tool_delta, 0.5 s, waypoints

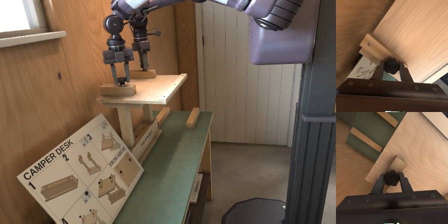R -137 225 1198, 0 100 0, 41 0 -91, 37. L -204 226 947, -1 100 -1, 94 1 35, 36. Base. Camera 609, -3 37 93, 100 9 0

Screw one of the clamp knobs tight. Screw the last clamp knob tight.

R500499501500500589513 L500499501499500592514 B500500500
